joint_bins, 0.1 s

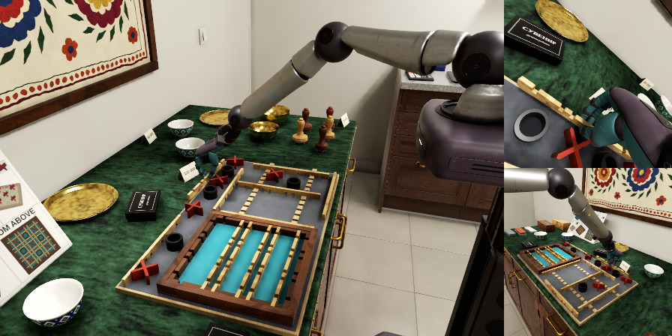R joints 27 90 26 47 -28 12 -9, 751 -150 47, 0 0 -100, 100 1 0, 3, tips 15 38 124, 24 56 125, 6 55 126, -10 41 62, -21 40 56. Torso joints 890. Base. Camera 256 861 643, 28 -84 -46, -95 -32 -1

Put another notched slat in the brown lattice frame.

126 119 123 138 130 126 134 0 128 128 128 128 128 128 128 128 128 128 128 128 128 128 128 128 128 128 128
